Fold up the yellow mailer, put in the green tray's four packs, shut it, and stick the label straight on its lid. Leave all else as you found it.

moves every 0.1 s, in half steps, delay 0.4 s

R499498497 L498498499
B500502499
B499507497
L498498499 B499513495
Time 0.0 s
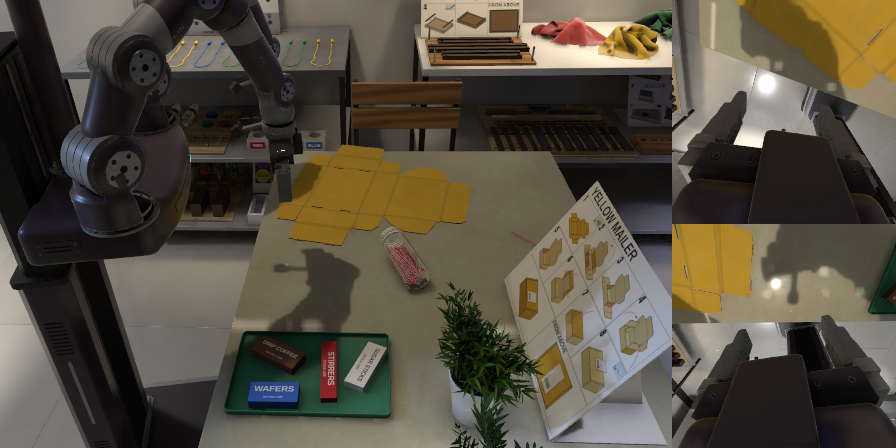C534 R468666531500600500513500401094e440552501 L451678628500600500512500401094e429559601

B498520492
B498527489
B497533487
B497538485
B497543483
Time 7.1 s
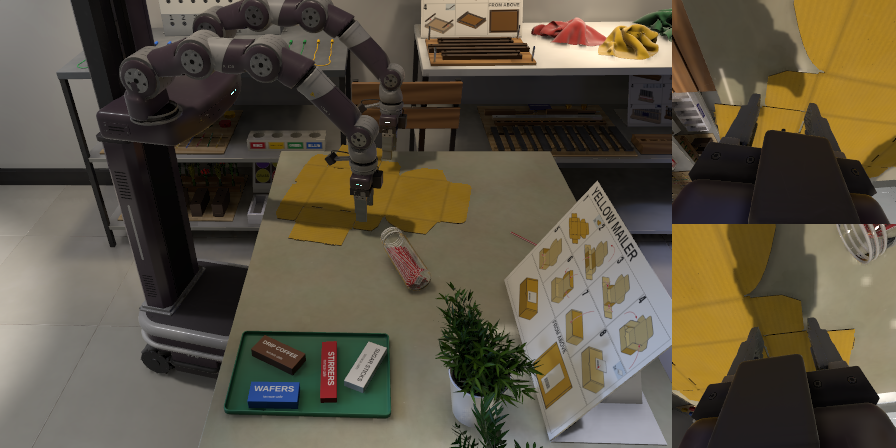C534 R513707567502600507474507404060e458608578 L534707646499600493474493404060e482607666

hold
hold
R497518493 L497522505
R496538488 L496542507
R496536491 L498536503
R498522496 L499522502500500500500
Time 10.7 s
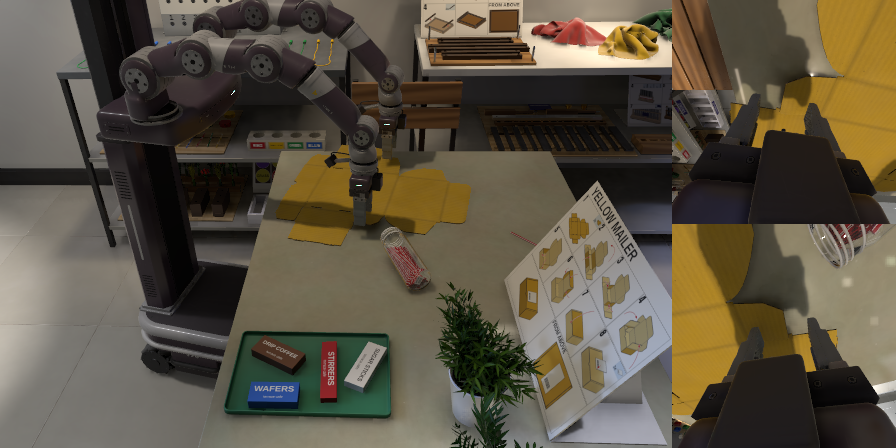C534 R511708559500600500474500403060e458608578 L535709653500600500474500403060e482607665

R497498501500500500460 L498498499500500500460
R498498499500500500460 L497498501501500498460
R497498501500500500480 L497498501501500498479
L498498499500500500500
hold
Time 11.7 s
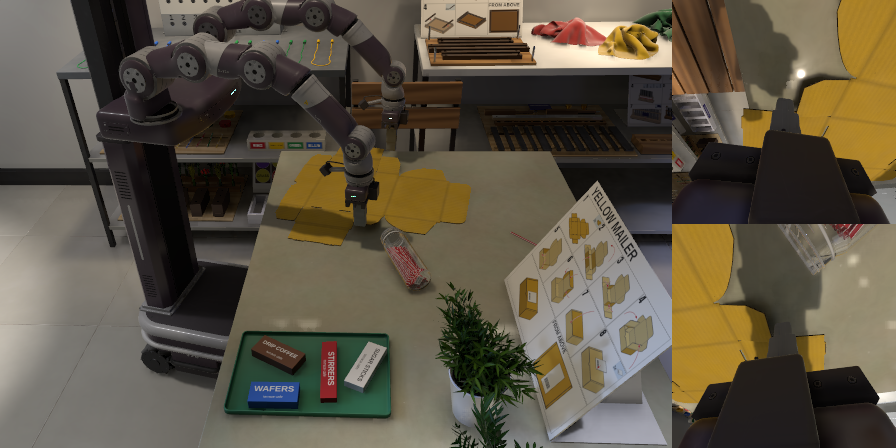C534 R510708555502600507474507404000e456609571 L536709657498600494474494404000e484608672

R502492520504500498500 L493490481496500500500
R501482514508500495500 L493484489492500502500
R502474513511500497500 L495476490489500503500
R502468515513500498500 L494470487488500504500
R504466521509500496500 L492464479491500504500
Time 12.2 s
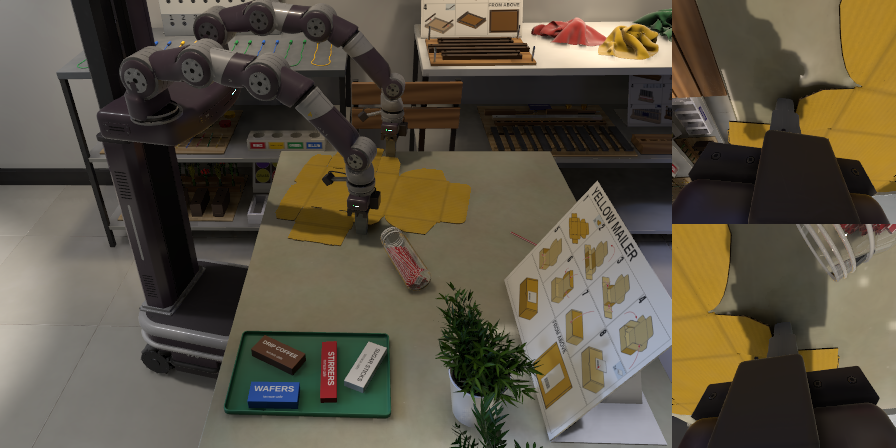C534 R511716559502600507474507404000e457616572 L535717654498600493474493404000e484614670

R503464525505500499500 L491462473495500501500
R505466531 L488466469
R509472536 L487474467
R508480540 L488480462
R507486542 L487486459
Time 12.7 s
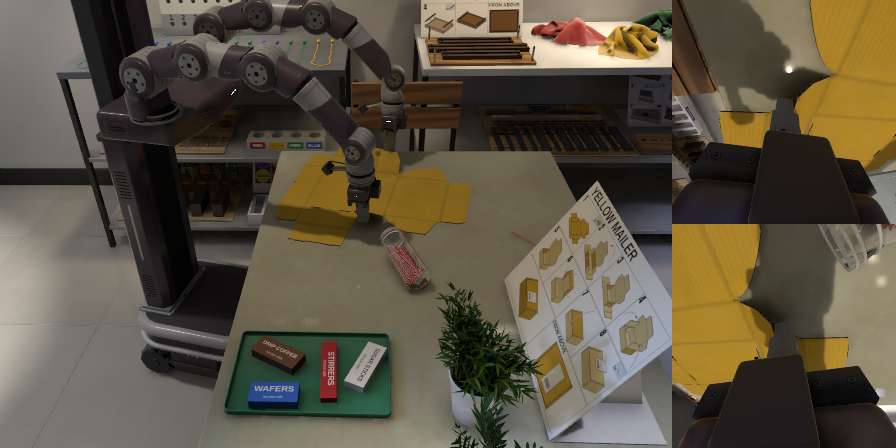C534 R512709563505599516474517405000e457610572 L534709649496599484474484405000e484609671

R507492542 L485492458
R510498541 L487498459
R510506541 L487508459
R508514540 L487516459
R508522537 L487522464
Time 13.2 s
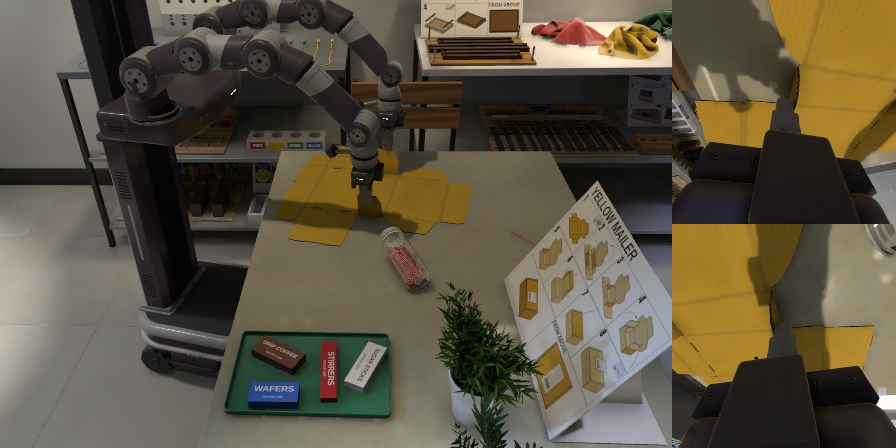C534 R514703574504599516474517405000e457605578 L531704639496599484474483405000e481604666

R507528535 L489526468
R504530524 L493528477
R501528517 L494528482
R500522512 L495522490
R499516506 L496516495
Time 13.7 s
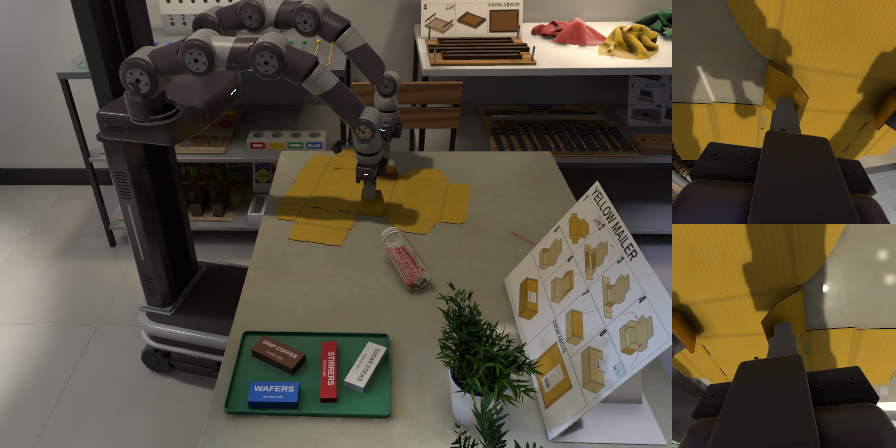C534 R518707585504599516474517405000e459609584 L528708628495599484474483405000e480608659

R498506503
hold
L499498502
hold
hold
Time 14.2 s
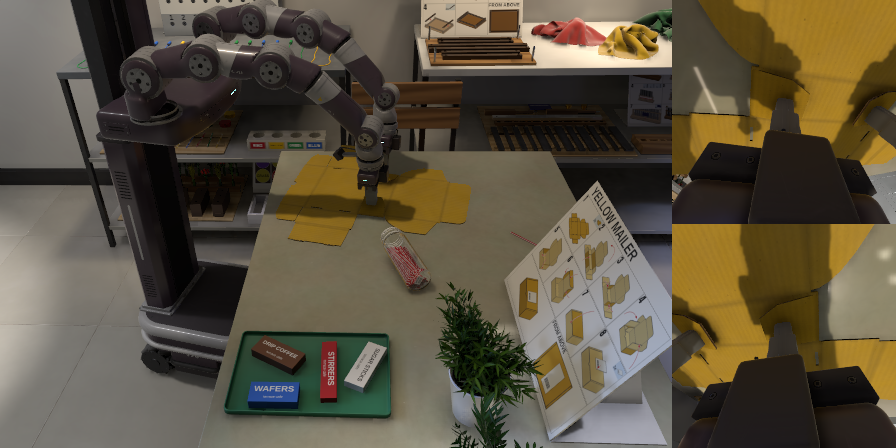C534 R518714588504599517474517405000e460615587 L527715624495599484474483405000e480614656

hold
R493466484 L501466517
R489434468 L506434532
R486422466499500502500 L503422537502500501500
R477426469498500503540 L493426538503500502540
R446440474495500504540 L465442549505500503540
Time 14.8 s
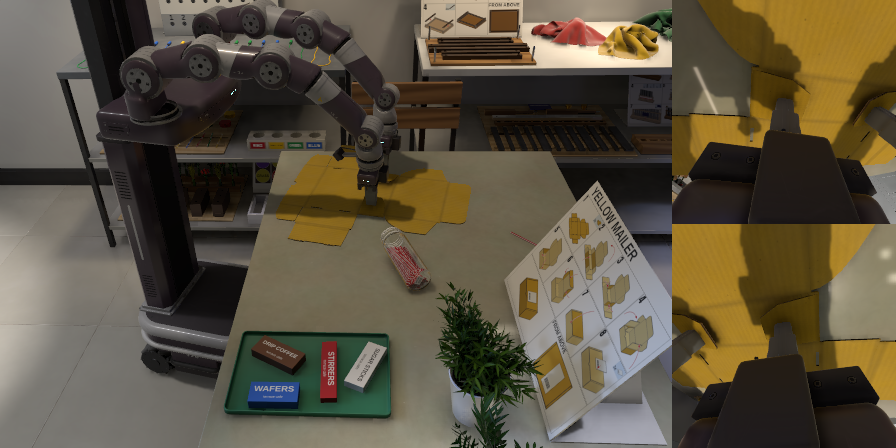C534 R518713588504599517474517405000e460615587 L527714625495599484474483405000e480615656

R411460481495498504540 L431460559505500503540
R391480490497500505521 L410480563506500501520
R383496497496500507500 L400496561507502504500
R382508501496498507500 L397508557507502504500
R387516501496500507500 L400516556507500504500
